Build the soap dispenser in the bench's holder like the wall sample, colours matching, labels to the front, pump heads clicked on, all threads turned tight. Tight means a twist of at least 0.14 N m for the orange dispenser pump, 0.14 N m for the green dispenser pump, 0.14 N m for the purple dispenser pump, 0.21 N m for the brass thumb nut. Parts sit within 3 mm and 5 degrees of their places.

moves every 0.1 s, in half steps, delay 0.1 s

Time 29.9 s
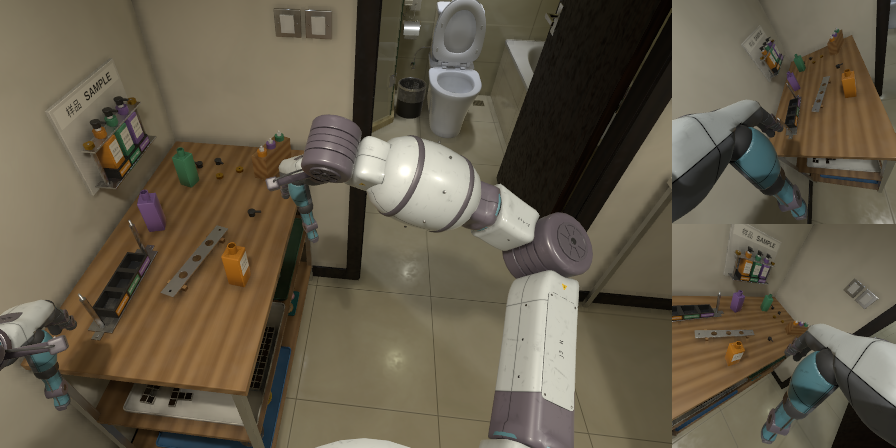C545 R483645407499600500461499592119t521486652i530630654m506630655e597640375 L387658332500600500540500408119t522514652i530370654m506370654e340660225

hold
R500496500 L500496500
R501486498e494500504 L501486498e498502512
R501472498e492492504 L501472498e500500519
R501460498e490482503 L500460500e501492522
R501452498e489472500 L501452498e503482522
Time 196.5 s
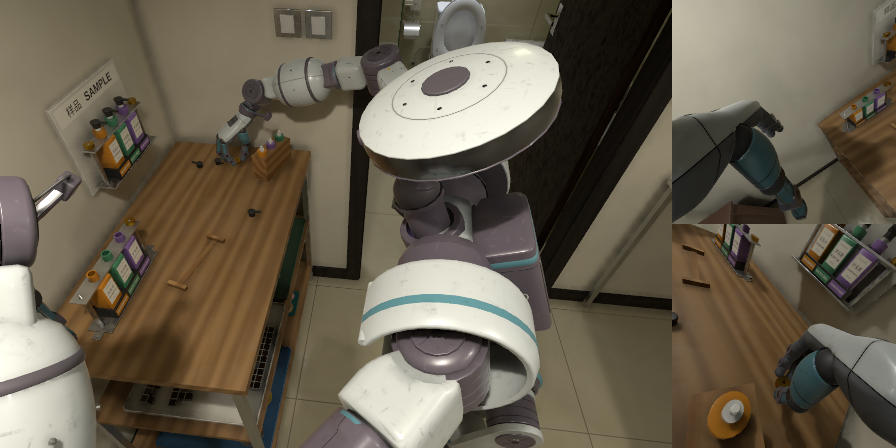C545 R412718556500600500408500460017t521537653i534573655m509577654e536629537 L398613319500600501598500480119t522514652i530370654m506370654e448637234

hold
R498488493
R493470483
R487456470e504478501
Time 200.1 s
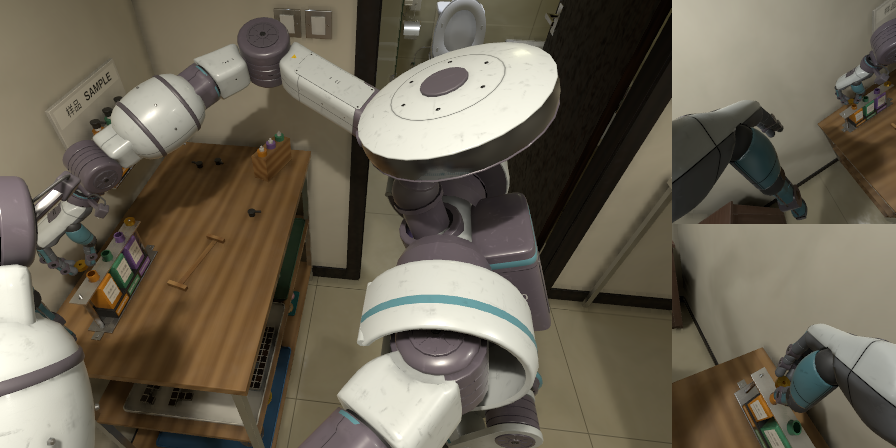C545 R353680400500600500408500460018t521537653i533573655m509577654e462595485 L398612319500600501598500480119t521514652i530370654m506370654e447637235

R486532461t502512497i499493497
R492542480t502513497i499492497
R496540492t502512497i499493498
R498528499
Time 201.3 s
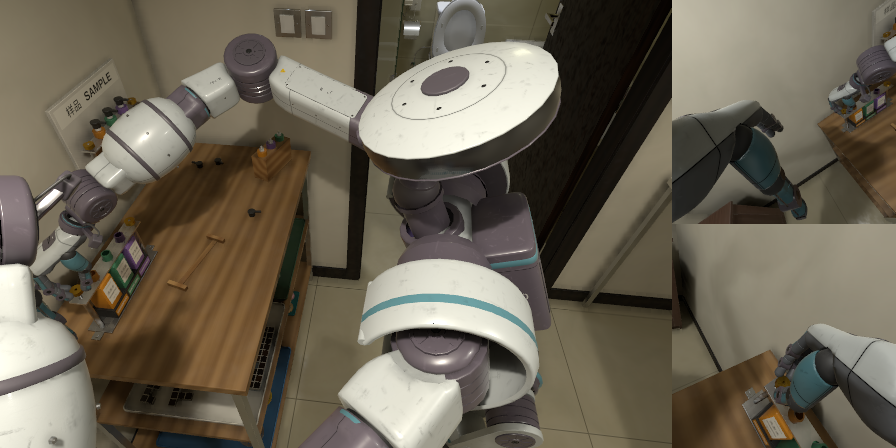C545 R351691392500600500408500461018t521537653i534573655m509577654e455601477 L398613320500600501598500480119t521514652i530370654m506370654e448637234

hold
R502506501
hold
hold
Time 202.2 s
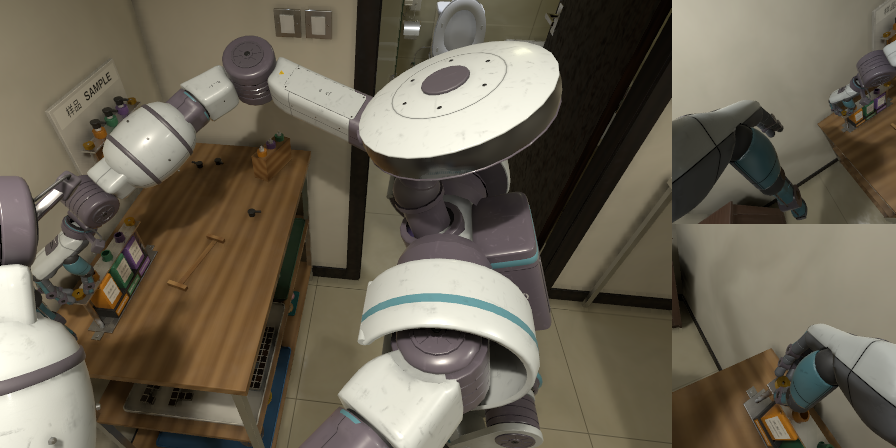C545 R351694392500600500408500461019t521536654i534573655m509578655e454602476 L398613320500600501598500480119t521514652i530370654m506370654e448637234

Rt500499500i500501500m500501500
Ri500502500m500501500
Rt500495500i500506500m500505500
Rt501494500i500511500m500509500
Rm500506500
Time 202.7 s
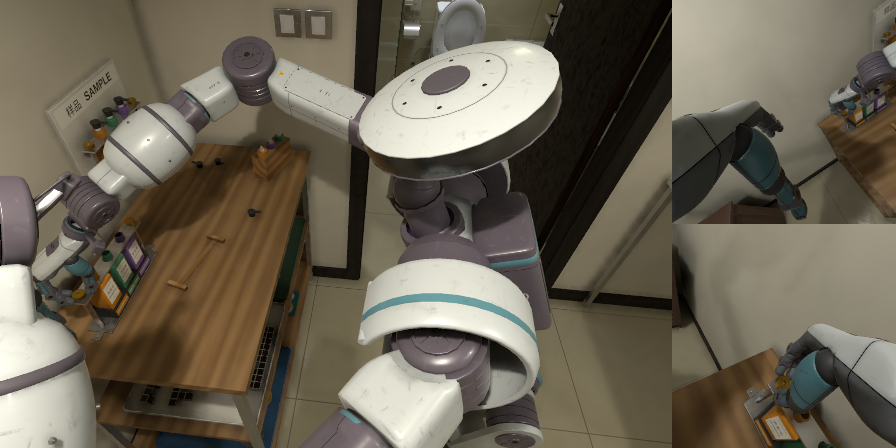C545 R351695392500600500408500461027t520532654i534578655m509581654e454602476 L398613320500600501598500480119t522514652i530370654m506370654e448637234

Rt501499500i500505500m500502500
Rt500501500
hold
R496500499
R490500498
R486500491
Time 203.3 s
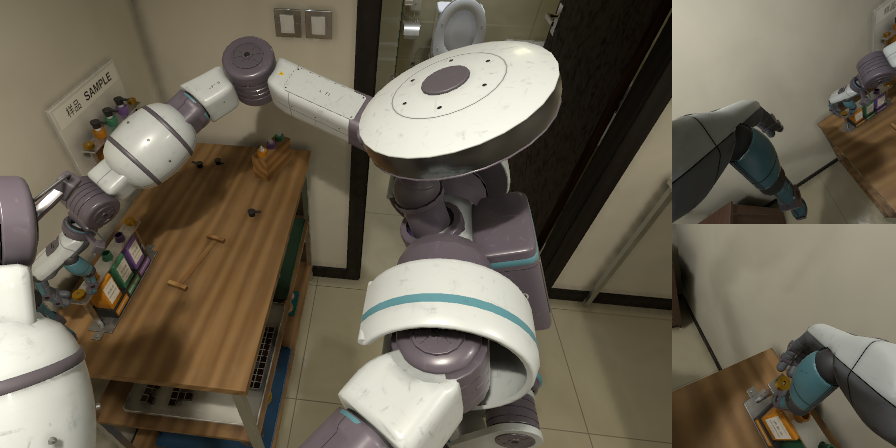C545 R350695392500600500408500461035t521530654i534585655m509585654e454602476 L398612320500600501598500480119t521514652i530370654m506370654e448637234

R485500477
R486500469
R481500470t501505499
R476500478t502508499
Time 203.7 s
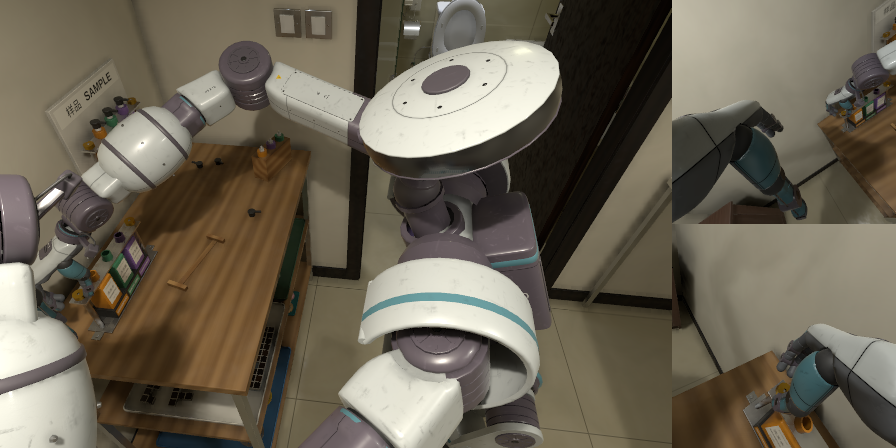C545 R348695388500600500408500461041t520524654i534585655m509585654e452604473 L398612320500600501598500480119t522514652i530370654m506370654e448637234

R470500489t500511498e486504474
R467502503t498512498
R469500516t496510498
R479502529t494506499
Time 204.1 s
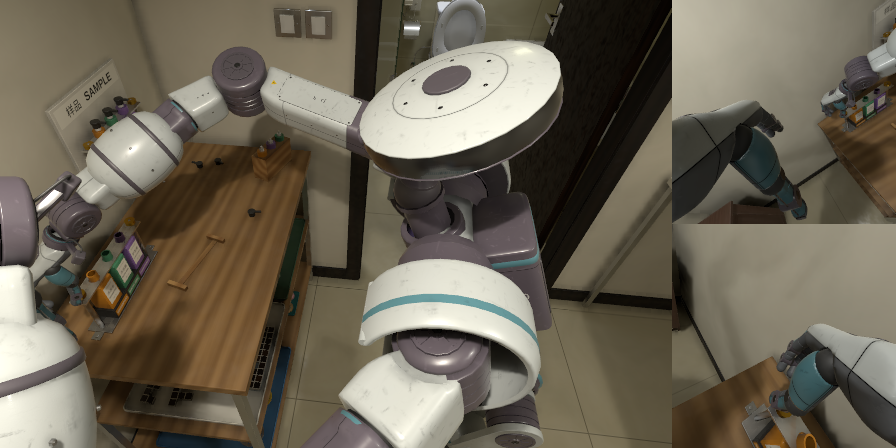C545 R343694385500600500408500461034t526531653i534585655m509585654e449605468 L398612319500600501598500480119t521514652i530370654m506370654e448637234

R488500534t493502499
R501500532t494498500
R513502528t495495501
R524502522t497492502
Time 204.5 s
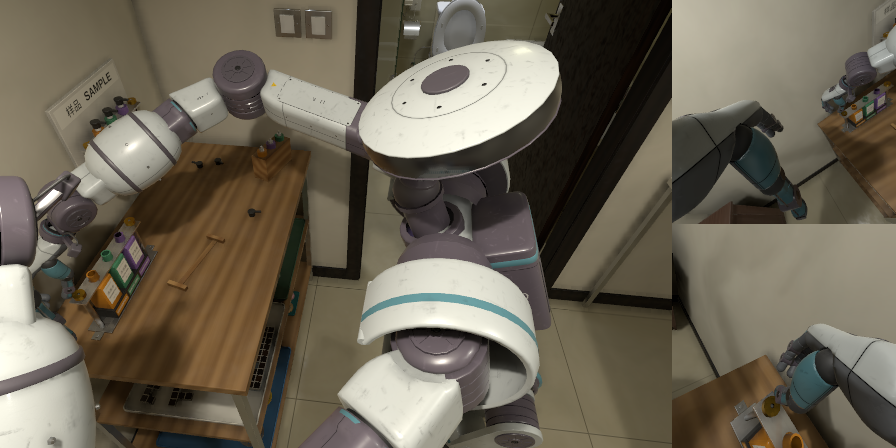C545 R340694390500600500408500461024t521540651i534585655m509585654e450607469 L398613320500600501598500480119t522514652i530370654m506370654e448637234

R529502513t499489503
R532502499t501487503e509482512
R530502487t504487503
R524502475t507490502
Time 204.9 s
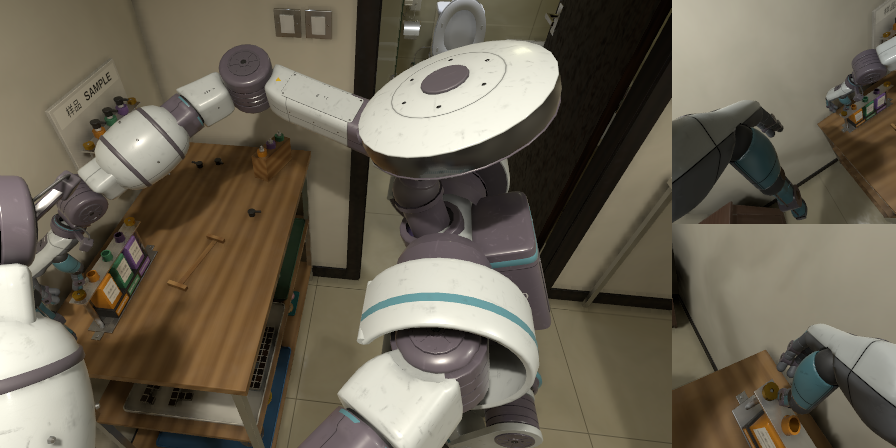C545 R344694393500600500408500461030t514535652i534585655m509585654e452605474 L398613320500600501598500480119t521514652i530370654m506370654e448637234

R512500468t509495501
R500498466t508500500
R487500470t506504499
R477500481t504507499
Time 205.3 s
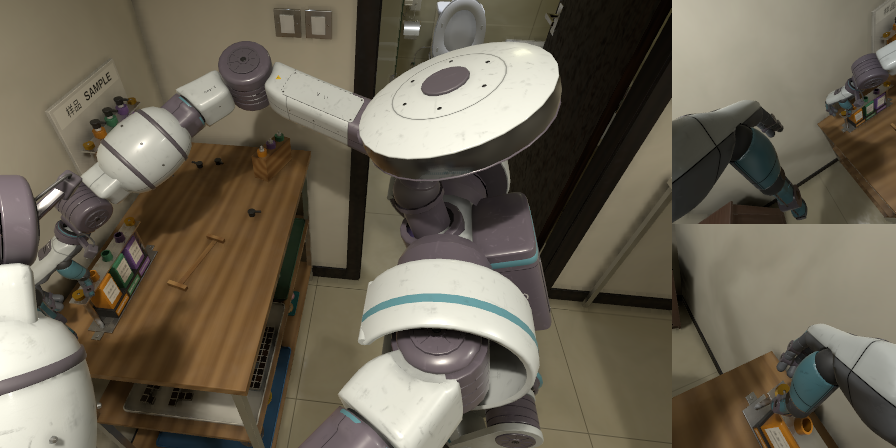C545 R347695387500600500408500460043t523522654i534585655m509585654e451604471 L398612319500600501598500480119t521514652i530370654m506370654e448637234

R473502492t501508499
R471500504t499509499e491508484
R473500516t496507499e496504492
R478500524t493505499e500502500
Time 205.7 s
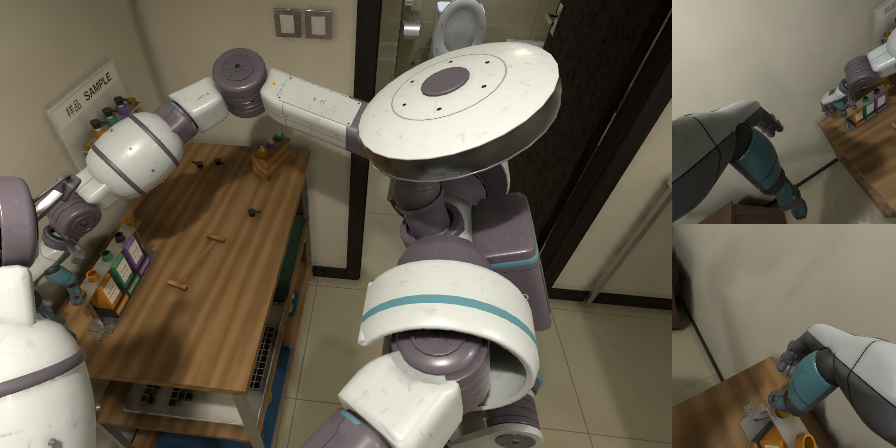C545 R343695385500600500408500461036t528528654i534585655m509585654e449606468 L398613319500600501598500480119t521514652i530370654m506370654e448637234

R488502534t491503499e505508515
R500500534t490499500
R514504533t492496501
R523502523t494492502
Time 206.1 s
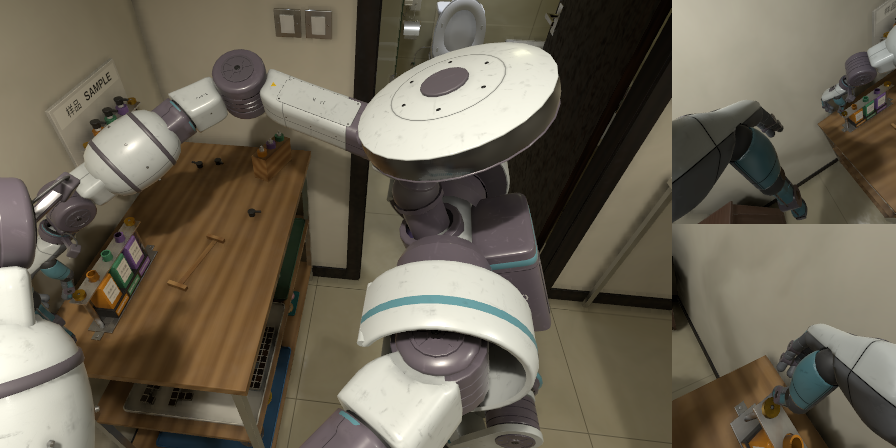C545 R340694390500600500408500461025t523539651i534585655m509585654e450607469 L398613319500600501598500480119t521514652i530370654m506370654e448637234

R531502513t496488502
R533500497t500488502
R531502486t503489502
R523502477t506492501
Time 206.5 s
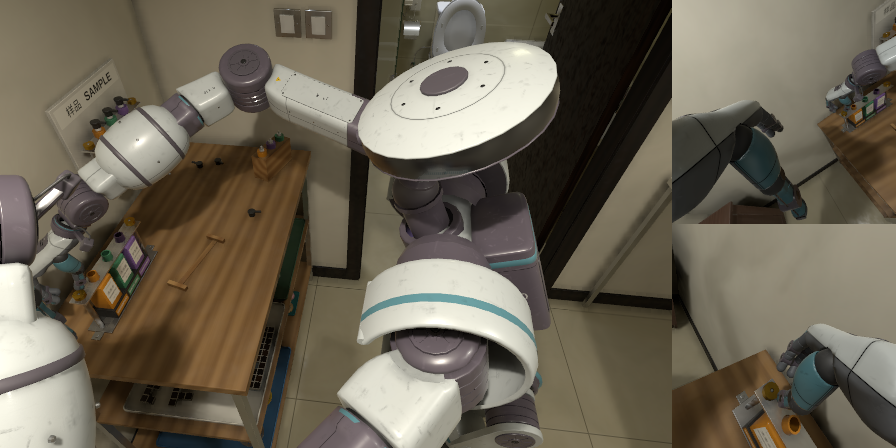C545 R345694393500600500408500461032t514533652i534585655m509585654e452605474 L398612320500600501598500480119t522514652i530370654m506370654e447637235

R513502471t508497501e493486483
R499502468t508501500e488492474
R487500470t507505500
R480502480t504507499
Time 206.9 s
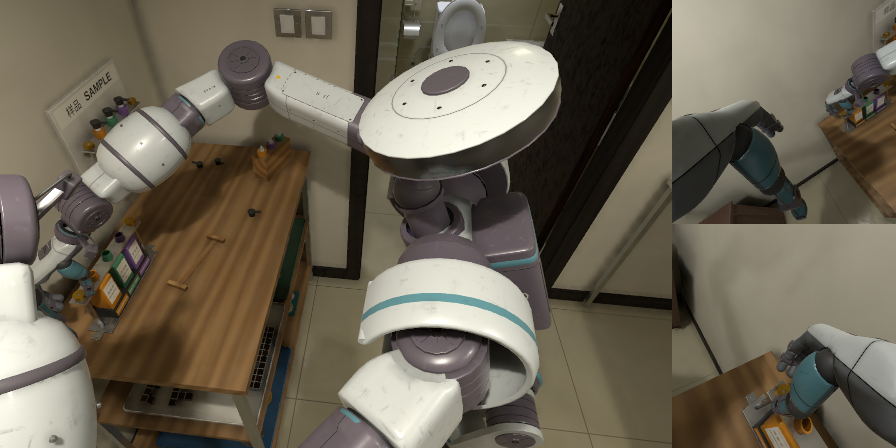C545 R348694388500600500408500461043t521522654i534585655m509585654e452603472 L398612320500600501598500480119t522514652i530370654m506370654e448637234

R472498490t501510499
R469498504t499511499
R471500515t496510499
R478502526t494508499
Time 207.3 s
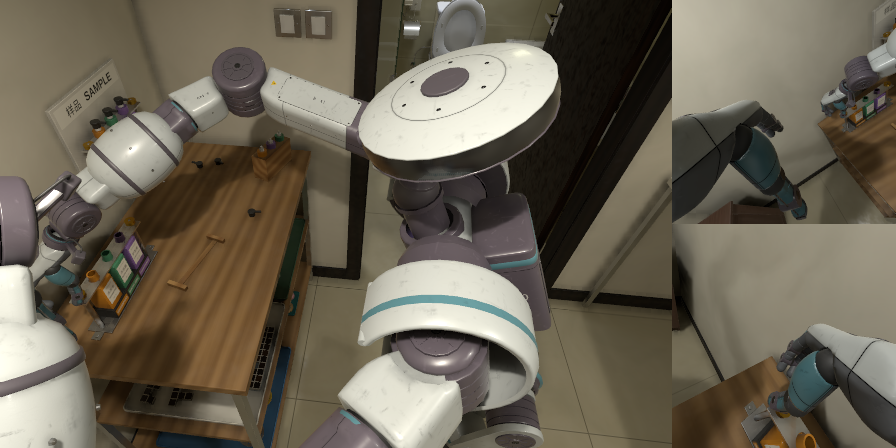C545 R343694385500600500408500461037t528527654i534585655m509585654e449605468 L398612319500600501598500480119t522514652i530370654m506370654e448637234

R488502534t490505499
R500500534t490500500
R514500531t492496500e513486522
R523502523t494493501e513484522
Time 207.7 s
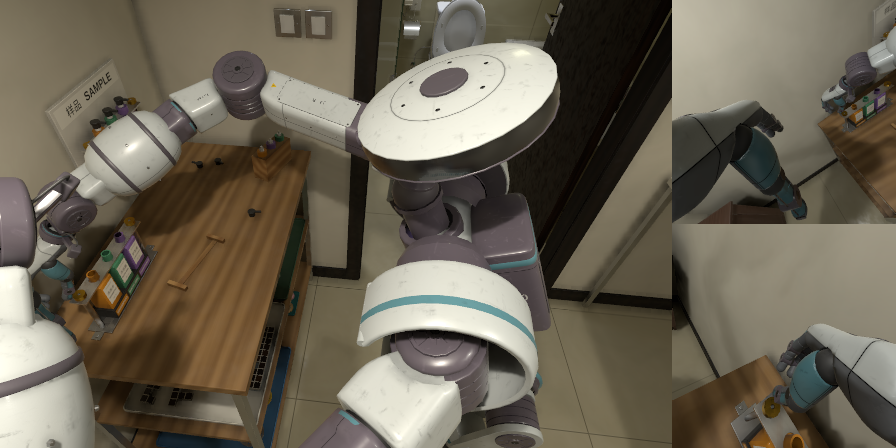C545 R340694390500600500408500461025t523540652i534585655m509585654e450607470 L398613319500600501598500480119t522514652i530370654m506370654e447637234

R531500513t497489502e515482523
R532504499t500489502e511490517
R528502487t503488502e504490506
R522506476t506491502
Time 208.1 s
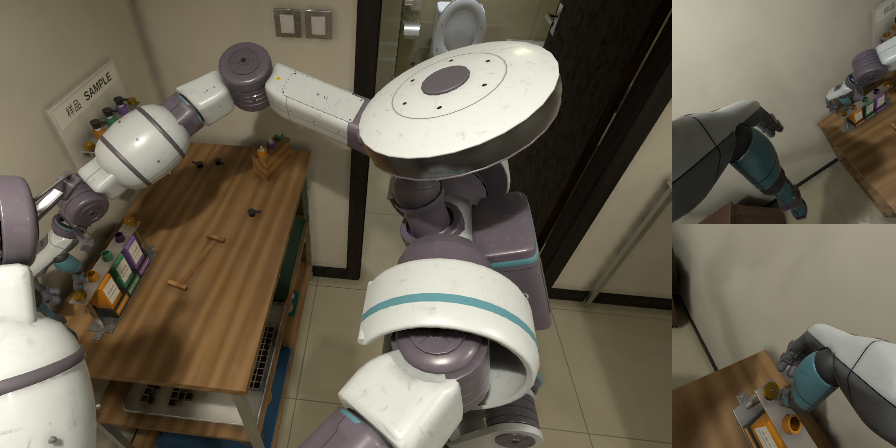C545 R345694393500600500408500461030t514535652i534585655m509585654e452604474 L398612320500600501598500480119t521514652i530370654m506370654e448637234

R513504471t508494501
R500500466t509499501
R487500465t508504500
R476500468t506507500
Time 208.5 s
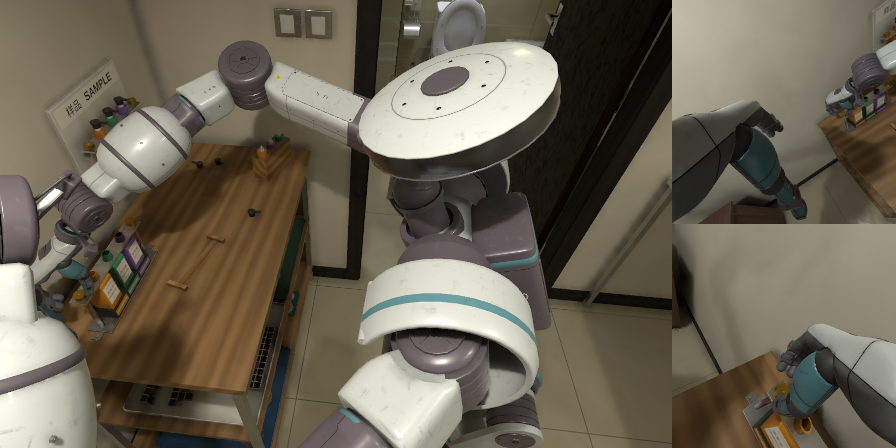C545 R348695388500600500408500461043t519521654i534585655m509585654e452604472 L398612320500600501598500480119t521514652i530370654m506370654e448637235

R464502470t503510499
R455502488t500509499e483514466
R455502513t497504499
R465498543501500503500
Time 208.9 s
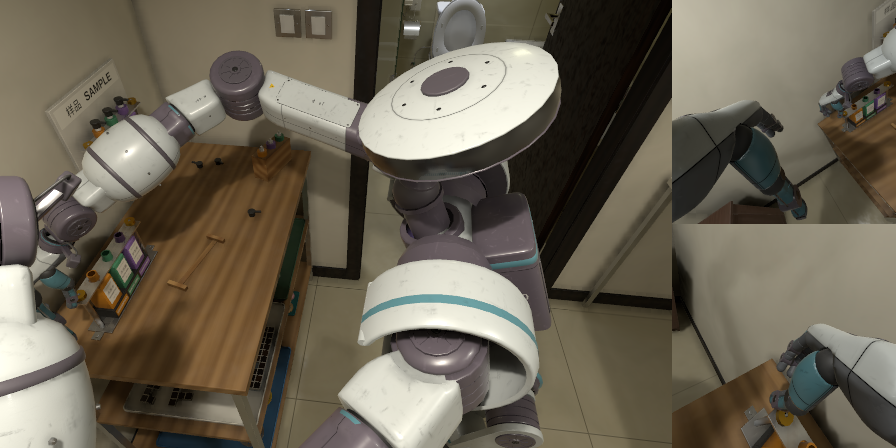C545 R341695383501600500408501461035t525530654i534585655m509585654e448607465 L398613319500600501598500480119t521514652i530370654m506370654e448637234

R488498557t497499500
R515498552
R539500533e523482542
R549500507e521472531
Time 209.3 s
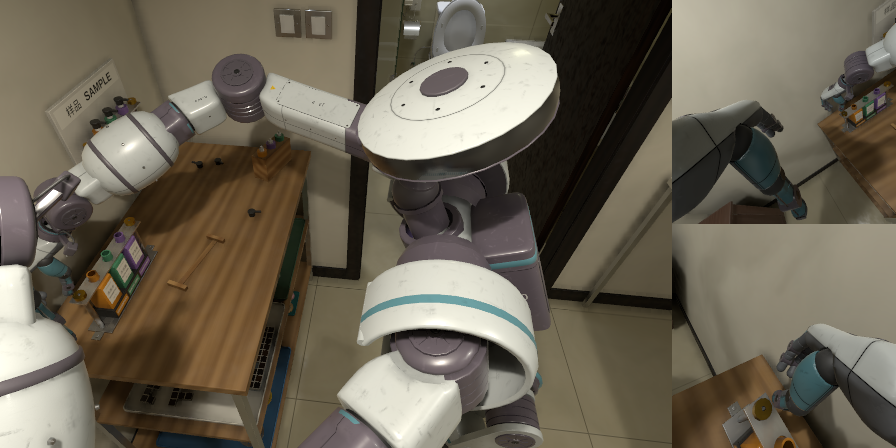C545 R338695392500600501408500461034t522531653i534585655m509585654e449609470 L398613320500600501598500480119t521514652i530370654m506370654e447637235

R545500489e514472516
R535502474
R522502463t505499501
R507502458t508501501
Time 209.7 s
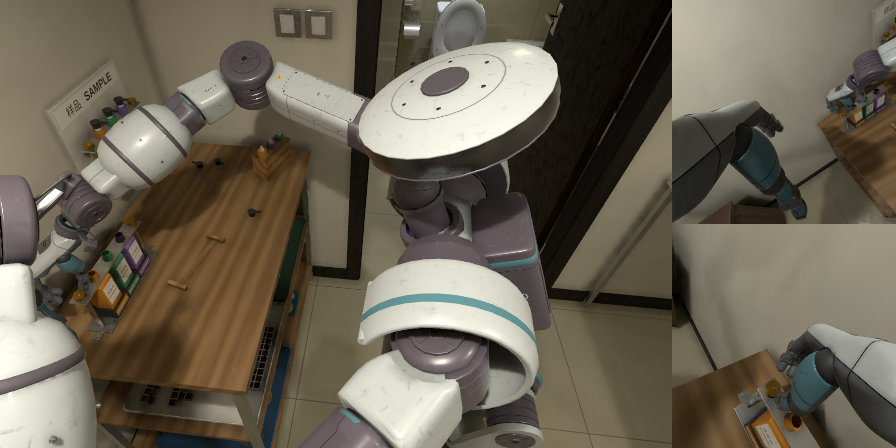C545 R346694393499600501408499461035t515530653i534585655m509585654e453604474 L398612320500600501598500480119t521514652i530370654m506370654e447637235

R490504458t509504500
R483504466t510508499
Rt508513499
Rt504512499
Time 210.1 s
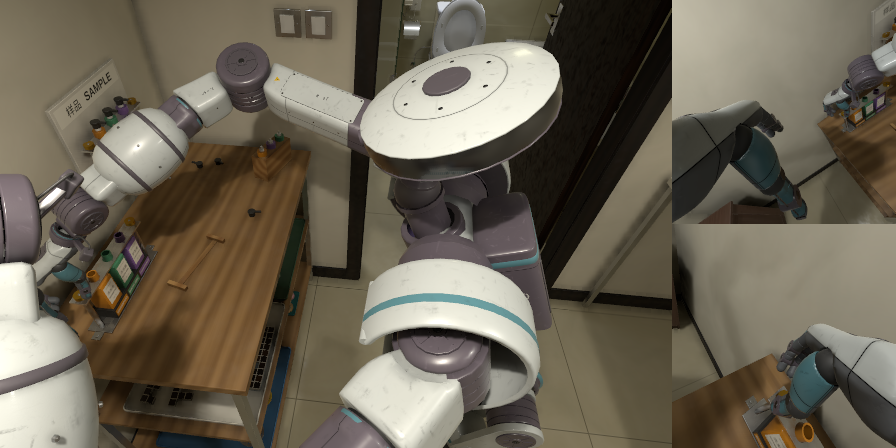C545 R347694386500600501408500460041t523524654i534585655m509585654e450604470 L399612320500600501598500480119t522514652i530370654m506370654e448637235

Rt499504500
Rt496499500
Rt496497500
Rt496496500
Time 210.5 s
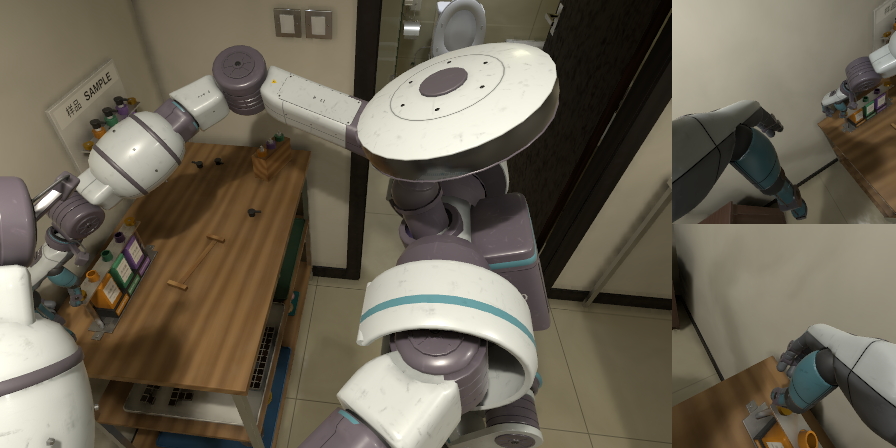C545 R345695385500600501408500461030t525534653i534585655m509585654e450604469 L398612320500600501598500480119t522514652i530370654m506370654e447637234

R489502494t496496500
R474502484t496496500
R460502492t496497500e482516468
R454502515e490516481
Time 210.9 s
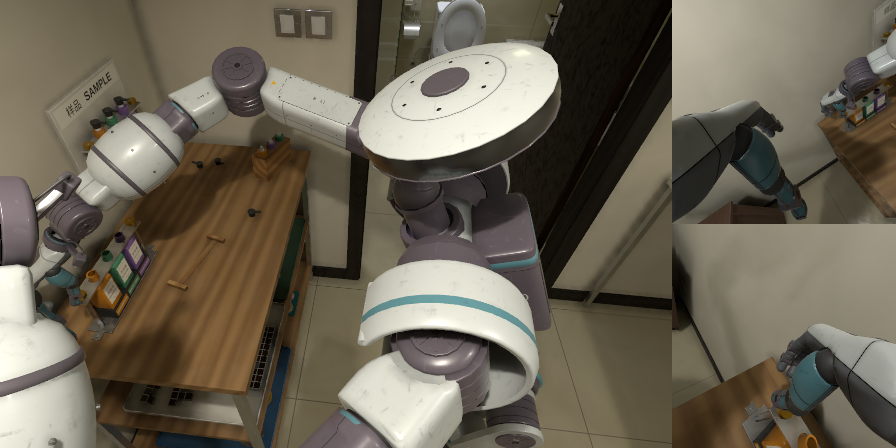C545 R344694384500600501408500461034t522530653i534585655m509585654e449605467 L398612319500600501598500480119t522514652i530370654m506370654e448637234

R463500542t500501500
R488500557t501501500
R515498552
R540498531t501501500
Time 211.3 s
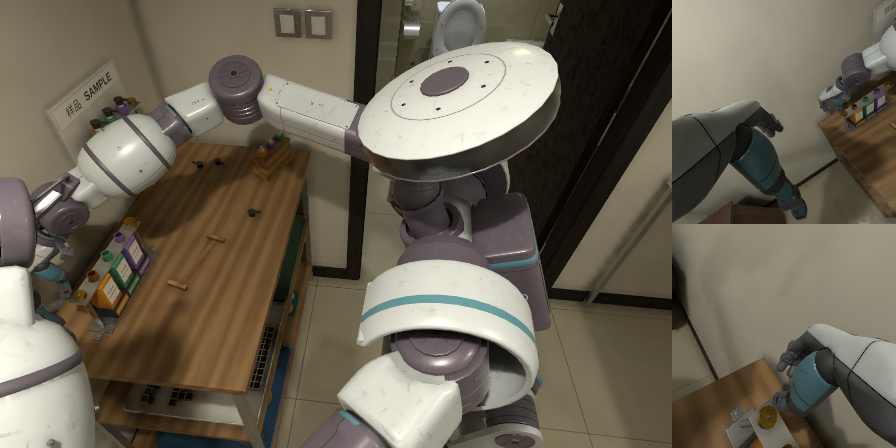C545 R337695389500600501408500461035t520530653i534585655m509585654e448609467 L398613319500600501598500480119t521514652i530370654m506370654e448637234

R549500505e518474528
R545500487
R533500474
R522504463t505499501
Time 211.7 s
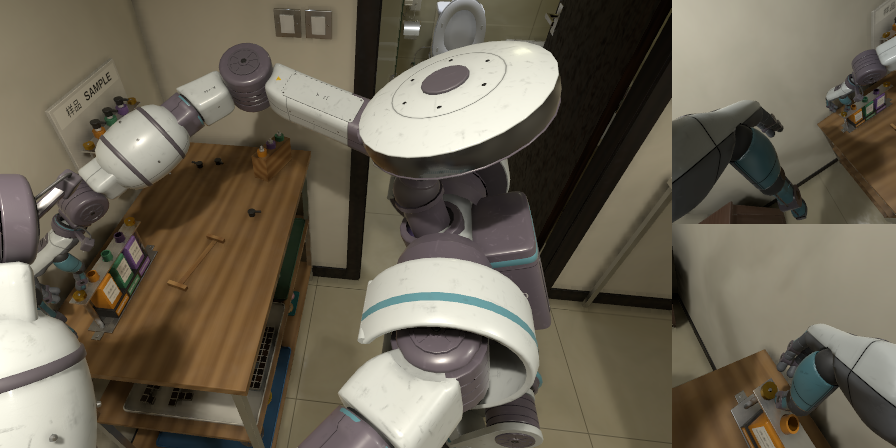C545 R345694394499600501408499461033t517532653i534585655m509585654e452604474 L398612320500600501598500480119t521514652i530370654m506370654e448637234

R509506458t510498502
R493508459t511500501
R477512464t512501501e478512462
R462514463t512503500e479514458
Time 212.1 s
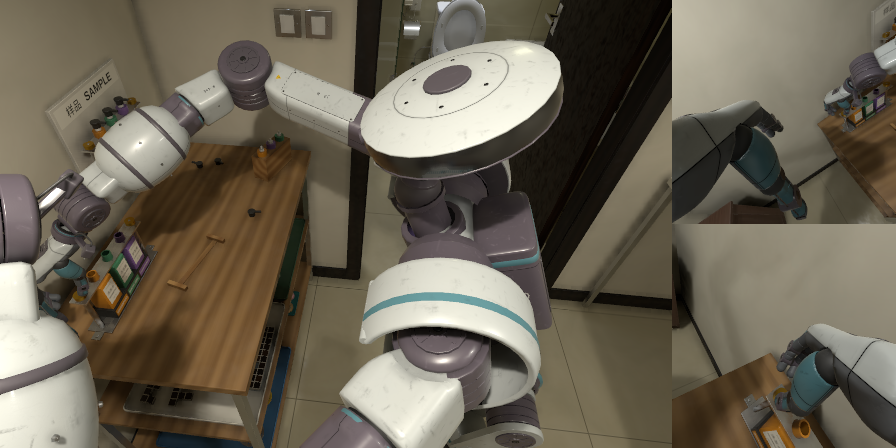C545 R347693388499600501408500460037t516527653i534585655m509585654e451603471 L399612320500600501598500480119t521514652i530370654m506370654e448637234

R456512475t515509500
R449512501t517518499
R458510527t517528498
R475510546t513538497
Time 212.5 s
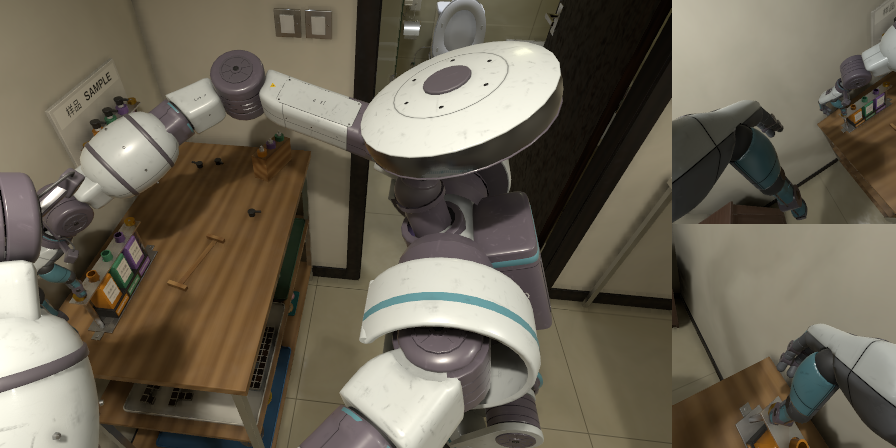C545 R340693386501600502408502460060t520505654i534585655m509585654e448607465 L399612320500600501598501480119t522514652i530370654m506370654e448637235

R499510544t506544495e516500538
R523512530t499547493e522482540
R535512509t496544492
R532512493t494538491
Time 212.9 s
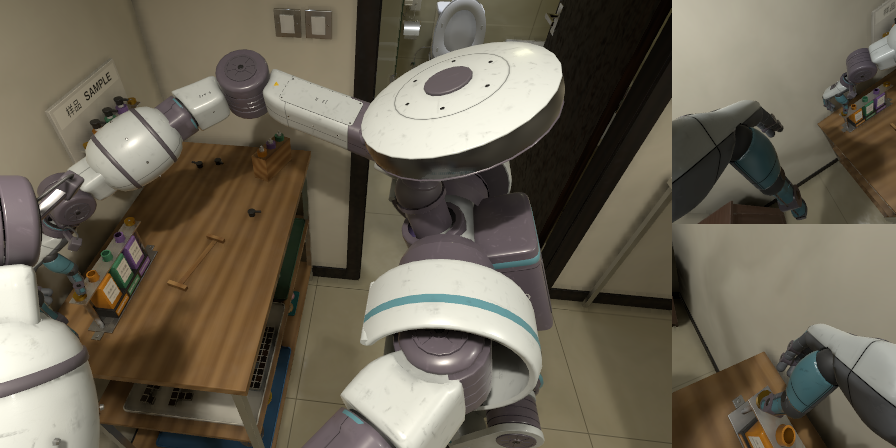C545 R342693393502600501408502460045t535520654i534585655m509585654e450607471 L399612319500600501598501480119t521514652i530370654m506370654e448637234

R528514487t493531491
R525516490t495525492
R518516496t498519494
R507512498t500512496
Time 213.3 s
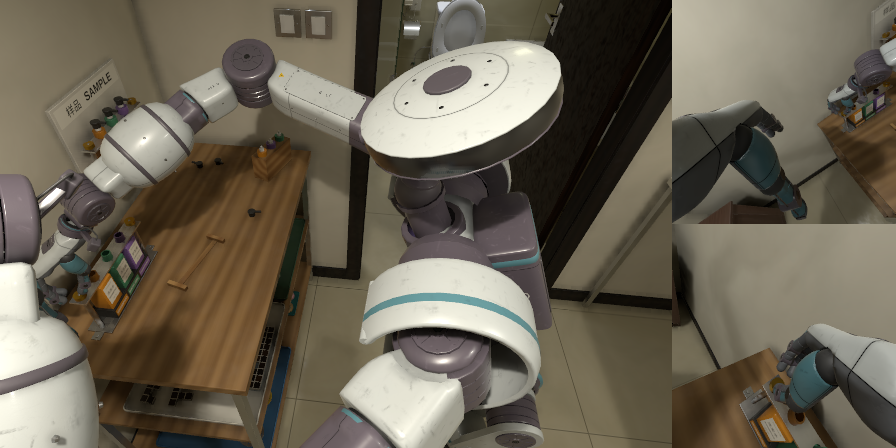C545 R349694393500600501408501461021t524544650i534585655m509585654e454603476 L399612320500600501598500480119t521514652i530370654m506370654e448637234

Rt501506498
R495510496t501501500
Rt501498501
Rt501495502
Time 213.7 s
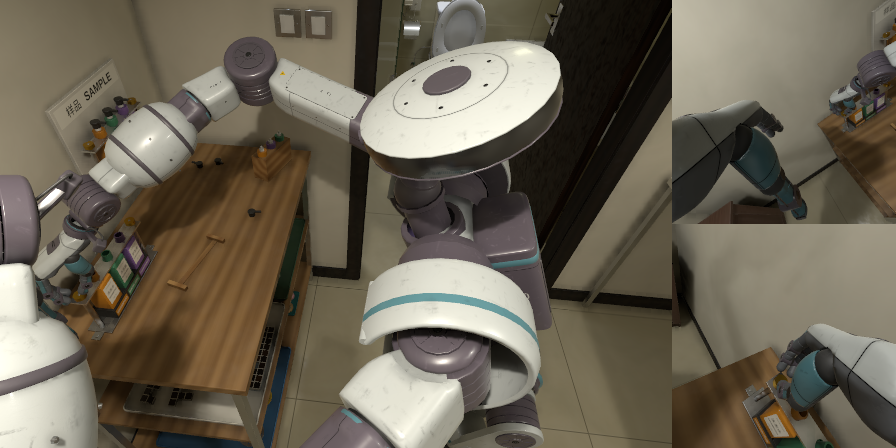C545 R351694393500600501408500461017t521548649i534585655m509585654e454603477 L399612320500600501598500480119t521514652i530370654m506370654e448637234

Rt502492503
R491512497t502489503e496500492
R457512482t502487503e479514465
R426510469t502485503e463528438
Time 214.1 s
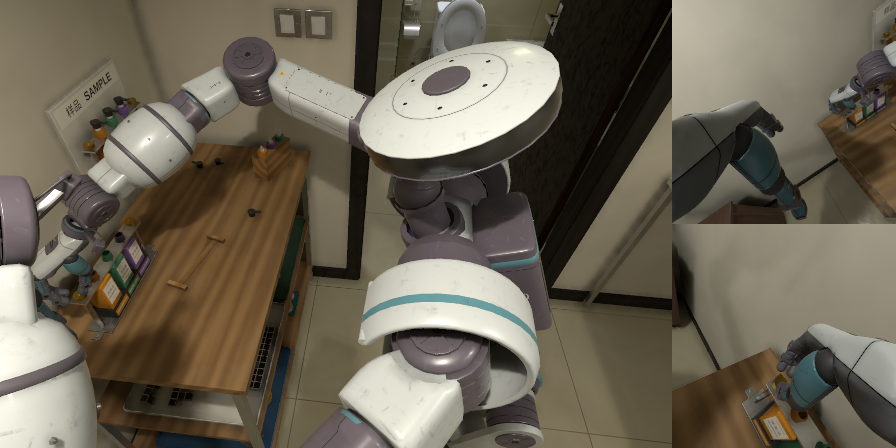C545 R350694392499600501408500461020t521545650i534585655m509585654e454603476 L398612320500600501598500480119t521514652i530370654m506370654e448637234

R436494471t501491502
R471480487t502504500
R526476511t502516499
R564480528t502521498
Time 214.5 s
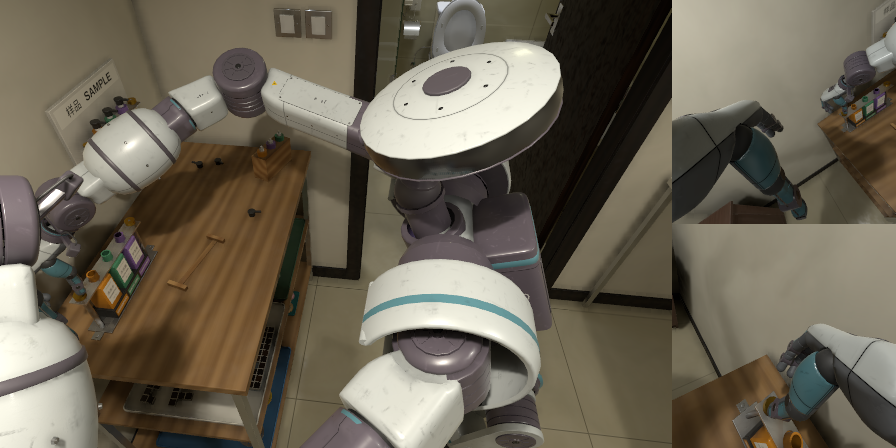C545 R341692389501600501408501461047t522518654i534585655m509585654e451604470 L398613319500600501598500480119t522514652i530370654m506370654e448637234

R564506528t499509499e530476547
R532524512t499502500
R502532501t498499500
R492528497t499499500
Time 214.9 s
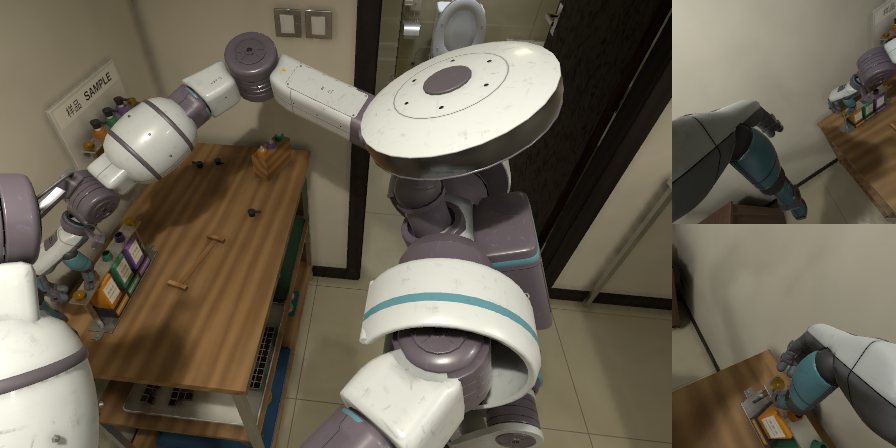C545 R351692393499600501408499461033t522532653i534585655m509585654e455601476 L399612320499600501598501480119t522514652i530370654m506370654e448637234

R496516499
hold
R504498501
hold
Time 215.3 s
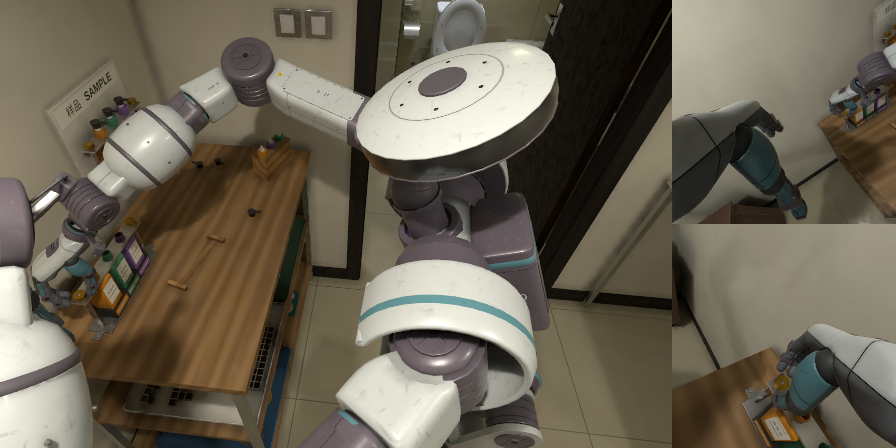C545 R350696392499600501408500460034t521531653i534585655m509585654e454603476 L398613319500600501598500480119t521514652i530370654m506370654e448637234

hold
hold
hold
R498502499
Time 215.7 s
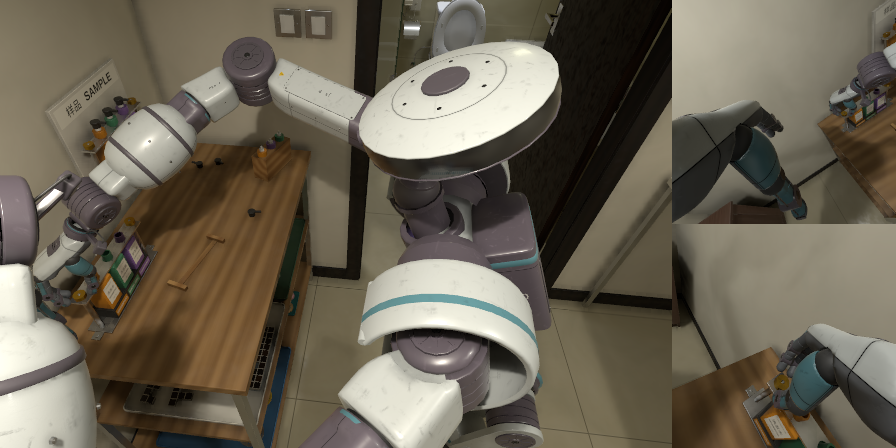C545 R350695392499600501408500461034t521531653i534585655m509585654e454603476 L398613320500600501598500480119t521514652i530370654m506370654e448637234

hold
hold
hold
Rt500501500i499497500m500498500
Rt500505500i499494500m500495500
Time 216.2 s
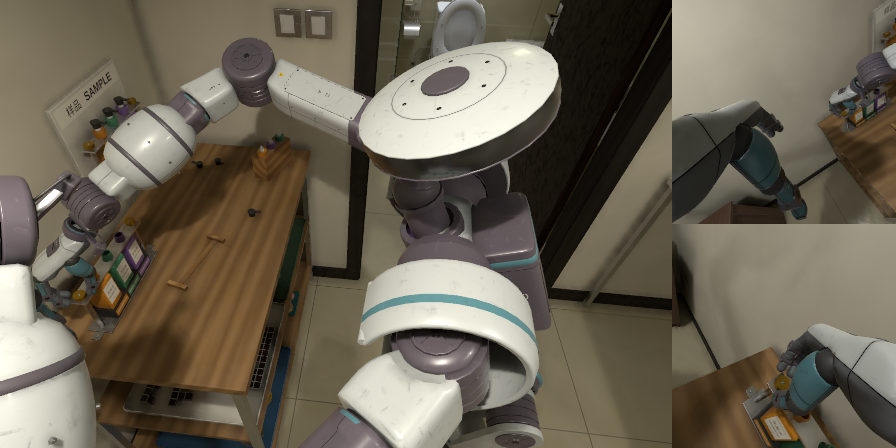C545 R350696392499600501408500461034t521531653i534585655m509585654e454603476 L398612320500600501598500480119t521514652i530370654m506370654e448637234

R502500501i500494500
Rt500504500i500494500m500495500
Rt500499500i500494500m500495500
Ri500494500m500495500
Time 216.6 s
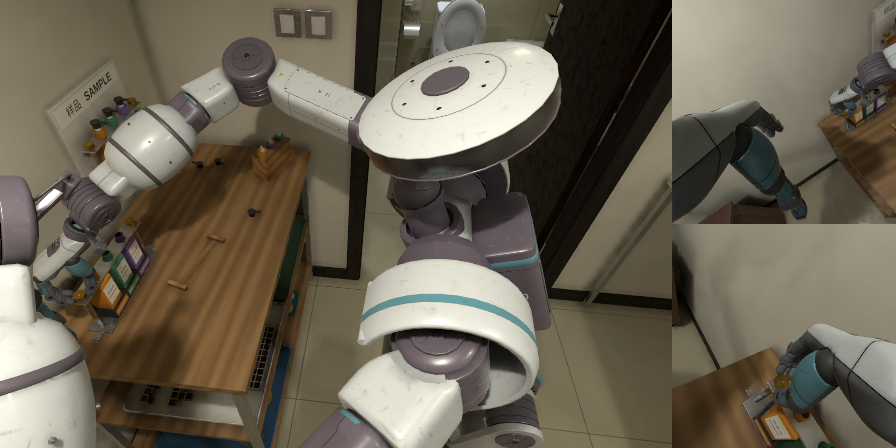C545 R350696392499600501408500461023t522535653i534578655m509579654e454603476 L398612320500600501598500480119t521514652i530370654m506370654e448637234

Ri500499500m500495500
Ri500500499m500495500
Rm500495500
Rt501507499i499494499m499497499
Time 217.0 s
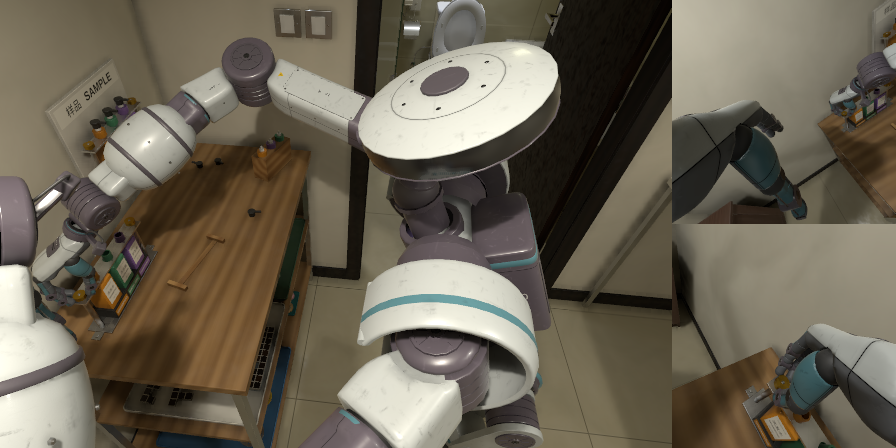C545 R350695392499600501408500461022t521533653i534577655m510574655e454603476 L398613319500600501598500480119t521514652i530370654m506370654e448637234

Rt502520495i498488497m499492496
Rt503530490i497483495m499487493
Rt503532489i497482494m499486493
Rt503526492i498484495m499488495
Rt503522493i498486495m499490495
hold
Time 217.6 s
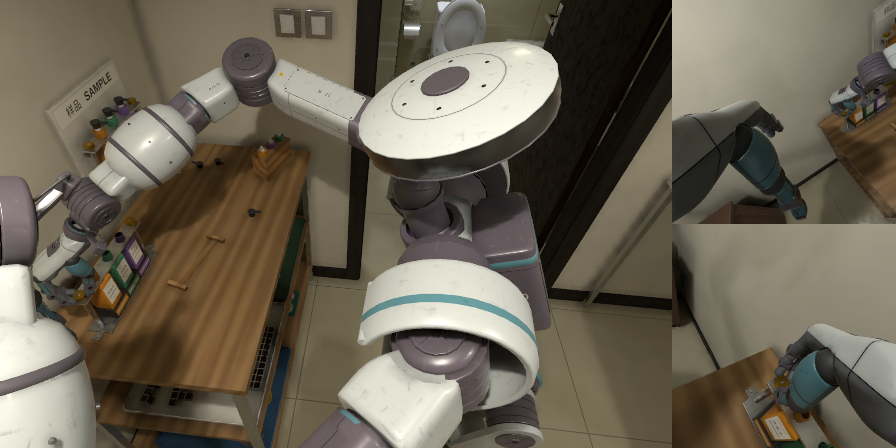C545 R350696392499600500408499460016t521537653i535573655m509573654e454603476 L398612320500600501598500480119t522514652i530370654m506370654e448637234

Rt503524493i497486495m499489495
Rt503527491i497485494m499488494
Rt504530490i496483494m499486494
Rt504531488i496483493m499486493
R499500502500504500500t504531489
R499500502500524500500
R499500502501548498500e493468472
R497500501503560499500
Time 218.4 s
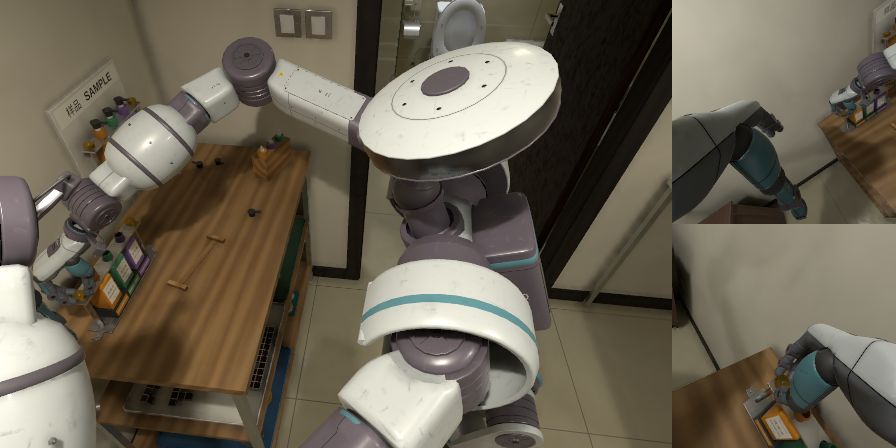C545 R350696392499600500406499465015t520537653i535573655m508573654e454602476 L398613320500600501598500480119t522514652i530370654m506370654e448637234

R497500501502564501500
R499500502502564501500e483482453
R499500504502564501500t507531489m500485493
R499500504503562499500
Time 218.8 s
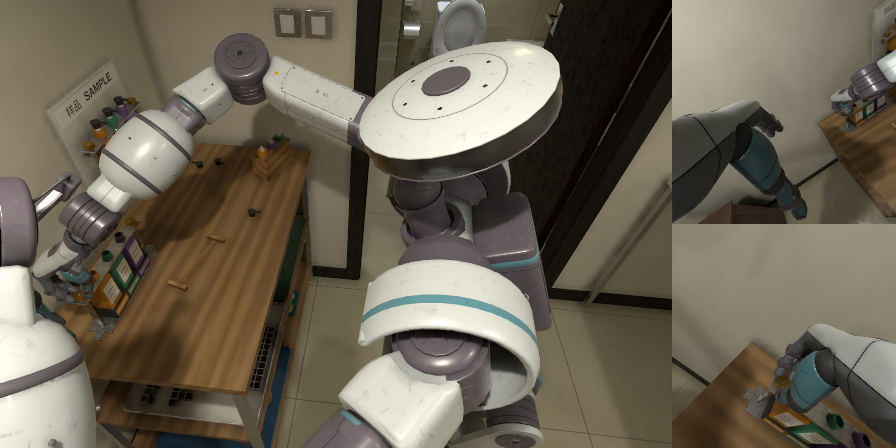C545 R350696392500600500400500507015t518537653i535572654m508573654e451598468 L398613319500600501598500480119t521514652i530370654m506370654e448637234

R499500504502562501500e478526462 Le500500500
R499500504502564501500t510531489e475554470
R499500504502564501500
R499500504503564499500
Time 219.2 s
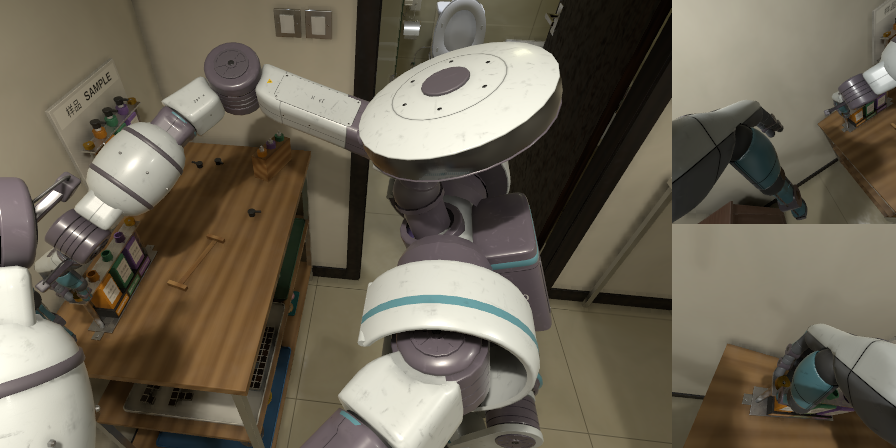C545 R350696392500600500412500547015t517537653i535572654m509574655e447602461 L398613319500600501598500480119t521514652i530370654m506370654e448637234

R499500502503560499500t512532489i496484494
R499500502503540499500
hold
Rt516532488m498483492
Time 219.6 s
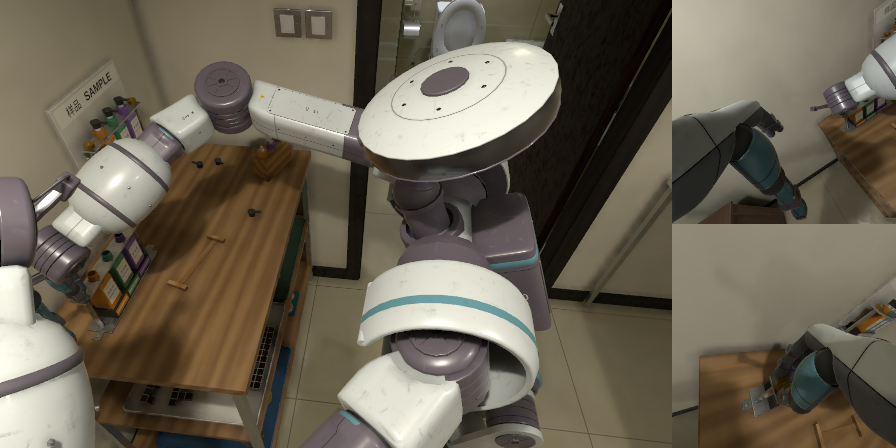C545 R350696392500600500435500576015t514537652i535571654m510575655e443606452 L398613319500600501598500480119t521514652i530370654m506370654e448637234

hold
hold
Rt507517496i498491497m500494498
Rt498500500i500499500m501504502
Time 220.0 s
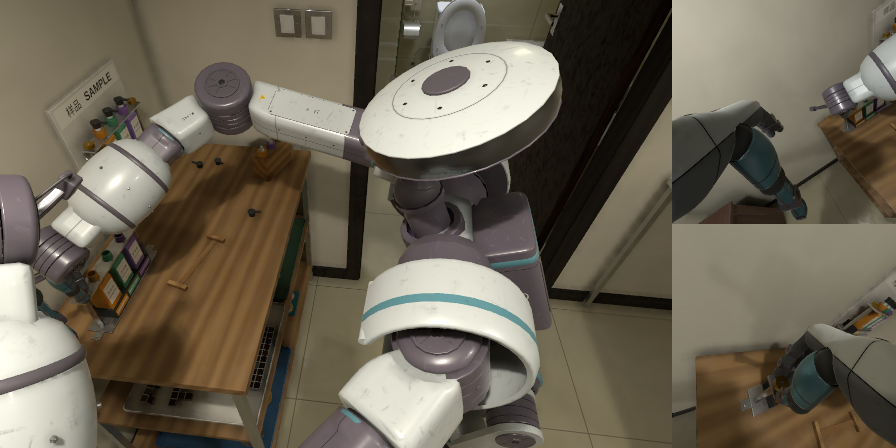C545 R351696393500600501436500577014t517537653i535572655m508570653e443606451 L398612320500600501598500480119t522514652i530370654m506370654e448637234

Rt498500500m501504501
Rt499500500i499500500m501504501
Rt500500499i499501499m500503500
Rm500502500
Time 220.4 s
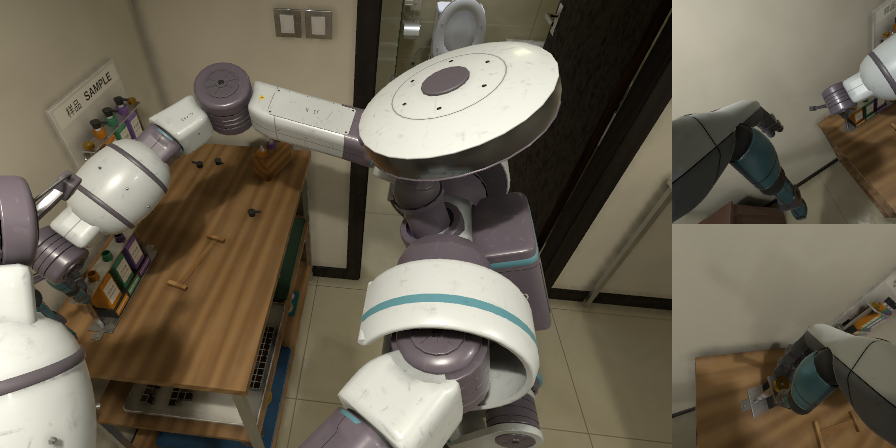C545 R350696393500600501437500577020t514533653i535572655m509575655e443606451 L398613320500600501598500480119t522514652i530370654m506370654e448637234

Rt501497499i500505499m500506499
Rt504494500i500513500m500509500
Rt507493501m500508500
Rt505498501i499507501
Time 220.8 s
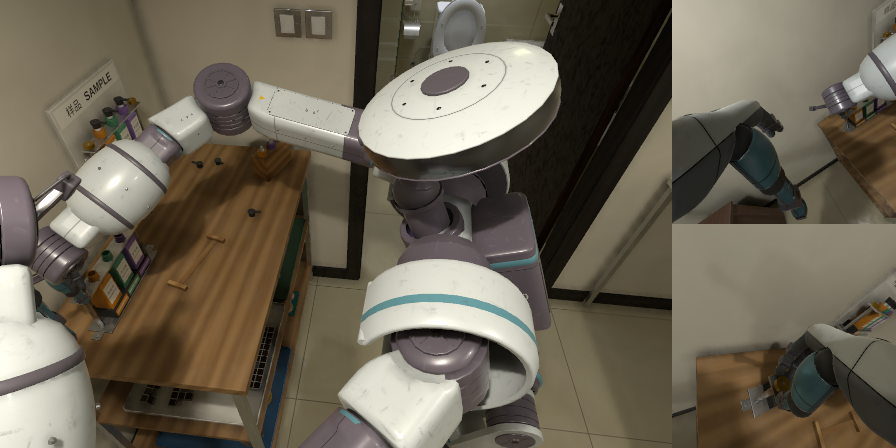C545 R350696393500600501437500577028t516531652i534578654m509580654e443606451 L398613320500600501598500480119t521514652i530370654m506370654e448637234

Rt503502501m500502500
hold
hold
hold
